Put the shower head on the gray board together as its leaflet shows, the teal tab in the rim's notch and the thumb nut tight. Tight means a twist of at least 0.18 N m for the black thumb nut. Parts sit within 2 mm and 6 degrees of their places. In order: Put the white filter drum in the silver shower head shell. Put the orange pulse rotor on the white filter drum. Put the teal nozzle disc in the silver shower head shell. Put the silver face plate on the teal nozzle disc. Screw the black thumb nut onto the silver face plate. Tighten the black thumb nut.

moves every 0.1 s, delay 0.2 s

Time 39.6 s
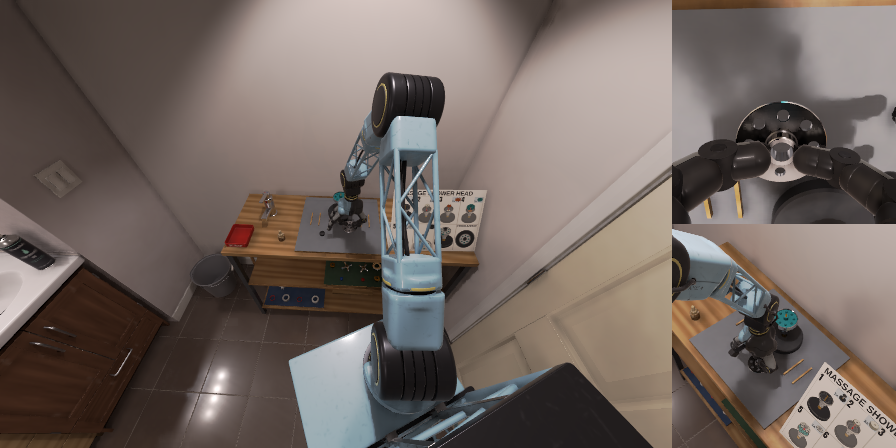C547 R517701439500600500401500513016t500478658i530597675m500517661r470597675e534541370

R493466525499499500500
R492462530499499501500
R492463533499498501500
R491470533
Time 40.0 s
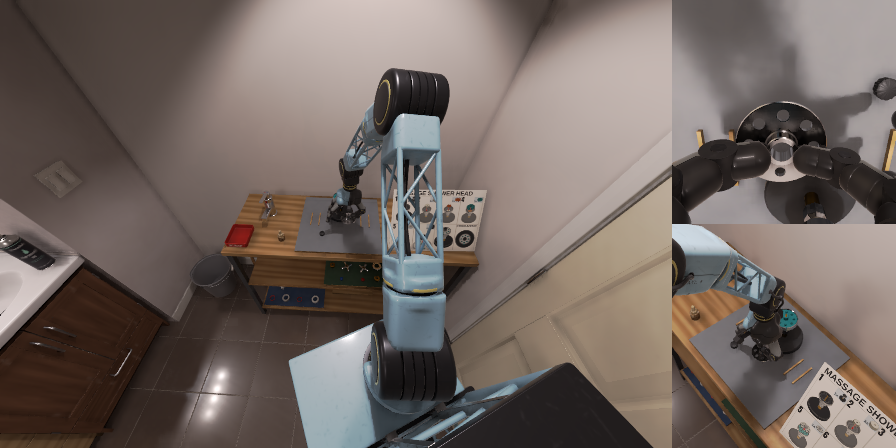C547 R515691446500600500401500511016t500478658i530595676m500517661r470595676e535539368

R490479533500499501500
R490490534500499501500
R492497534500498500500
R491501531500498500500
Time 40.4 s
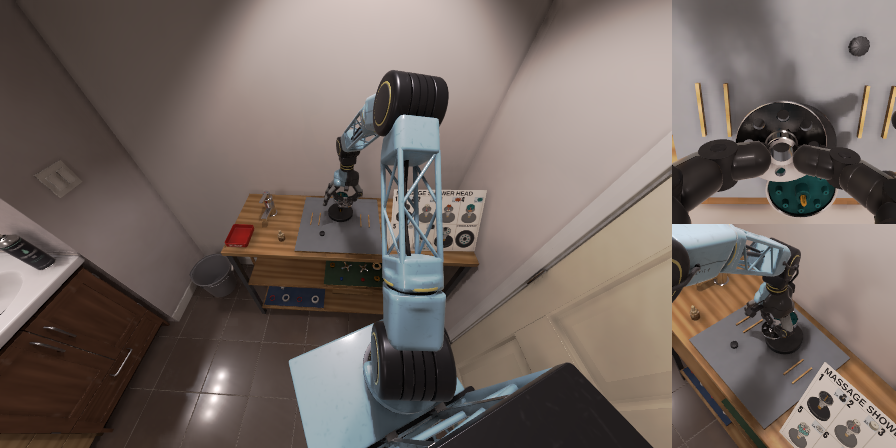C547 R511677460498600499400498509016t500478658i530595676m500517661r470595676e535541370

R492501527500499501500
R495500521
R497500515501499501500
R497500508
